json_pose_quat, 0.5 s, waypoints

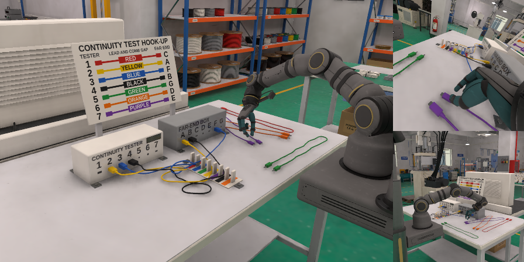R 491 -35 37, -43 8 -90, 18 98 0, 3, tips 13 29 103, 13 51 104, 6 36 61. Base. Camera -180 994 525, 63 -68 -37, -73 -69 3
{"arm": {"position": [0.491, -0.035, 0.037], "rotation": [0.223, -0.089, -0.971, -0.022], "gripper": 0.003, "thumb": [0.013, 0.029, 0.103], "index": [0.013, 0.051, 0.104], "middle": [0.006, 0.036, 0.061]}, "base": [0.000, 0.000, 0.000]}

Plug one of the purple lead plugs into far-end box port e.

{"arm": {"position": [0.486, -0.035, 0.012], "rotation": [0.222, -0.087, -0.971, -0.021], "gripper": 0.011, "thumb": [0.013, 0.023, 0.105], "index": [0.013, 0.056, 0.106], "middle": [0.006, 0.036, 0.062]}}
